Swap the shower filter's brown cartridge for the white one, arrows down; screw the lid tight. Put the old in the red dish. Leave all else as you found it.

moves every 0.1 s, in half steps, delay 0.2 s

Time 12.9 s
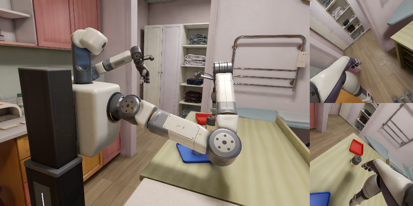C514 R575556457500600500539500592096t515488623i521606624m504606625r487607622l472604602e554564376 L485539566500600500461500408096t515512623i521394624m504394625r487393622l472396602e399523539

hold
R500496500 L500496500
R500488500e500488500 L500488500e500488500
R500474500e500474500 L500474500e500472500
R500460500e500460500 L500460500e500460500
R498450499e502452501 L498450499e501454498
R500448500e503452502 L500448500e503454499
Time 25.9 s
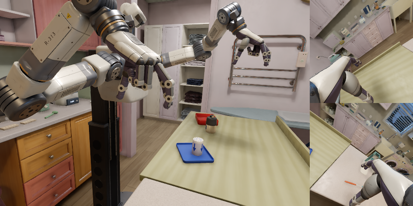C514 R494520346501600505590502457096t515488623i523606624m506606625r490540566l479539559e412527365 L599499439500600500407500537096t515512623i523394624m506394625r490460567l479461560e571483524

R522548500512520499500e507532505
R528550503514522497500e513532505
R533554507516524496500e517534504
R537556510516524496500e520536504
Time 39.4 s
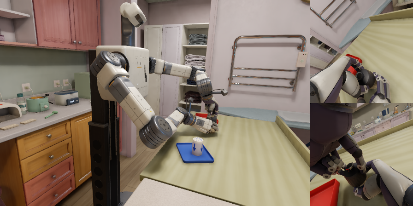C514 R585591494557550565575500434048t516515624i523578625m506579625r490542556l478542551e503565405 L586578494501600499442500419048t515486624i523422626m505423625r490457556l478458551e575518555

hold
hold
Lt502470493i499516497m501515496
Lt500495500i500503500m500503500e501486494
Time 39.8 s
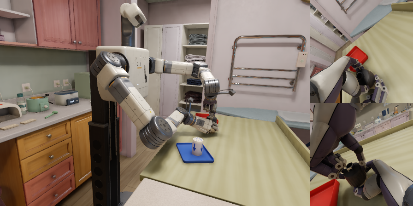C514 R585591494557550565575499434048t516515624i523578625m506579625r490542556l478542551e503565405 L586578494500600499464500407048t515486625i523422626m505423625r490457556l478458551e576513550

Re500498500 Lt500502500i500498500m500498500
L500500500500500500500t500503500i500496500m499496500
Lt500508499i500492500m500493500r500501501l500501501
R500504500 L500502500500508500500t500510499i500489499m500488499r500500503
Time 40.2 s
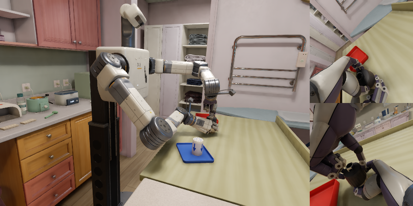C514 R585591493557550565575499434048t516515624i523578625m506579625r490542556l478542551e503566405 L586578494500600500464500407052t515488625i524421626m505422626r490457556l478458551e576511550

L502500500500544500500t500505500i500494500m501494500r500501504l500501504
L502500500500584500500t500500501i500499500m501499500r500503504l501503505
L500500502500608500500t500497500i500502500m501502500r500502506l501501506
L500500502500614500500e487470576
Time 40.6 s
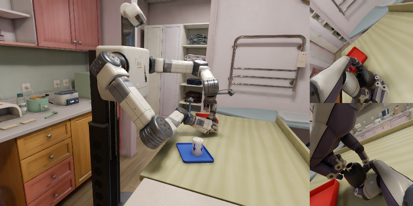C514 R585591493557550565575499434048t516515624i523578625m506578625r490542556l478542551e503565405 L586578494500600500447500415071t515497624i524411626m505411626r490458559l478460553e576509553

L500500500500614500500r500499503l500499503
Rt503545483m499477493 L500500500500614500500r500500502e473470595
L500500500500614500500
L500500502500614500500l501501501
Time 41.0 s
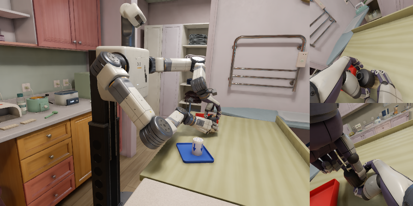C514 R585591493558550565575499434048t516515624i523578625m506579625r490542556l478542551e503565405 L586578494500600500405500468066t515494624i524413625m506413625r490460565l478460558e574505565

L500500502498614500500e451486599
L502498500498610500500
L502496500498596500500
L504496500498578500500e480470526
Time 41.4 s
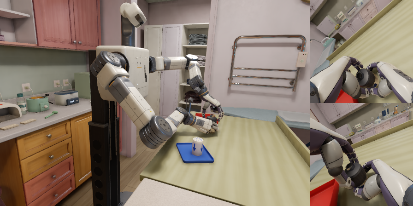C514 R585591494558550565575499434048t516515624i523578625m506579625r490542556l478542551e503565405 L585578494500600501411499545066t515494624i524413625m506413625r490460566l479461560e566501584

L504498500498568502500
L504498500500564502500
L504498500500560500500e501488494
L504498500500554498500e501524506
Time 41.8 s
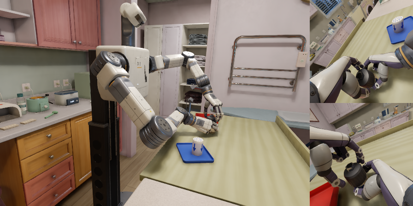C514 R585591494558550565575499434048t516515624i523578625m506579625r490542556l478542551e503565405 L585577494500600501451499587066t515494624i524413625m506413625r490460566l479461560e562495590

L500502500500554500500e503552508
L500502500500562500500e505564506
L500502500500574500500e511576493
L500500500498584502500
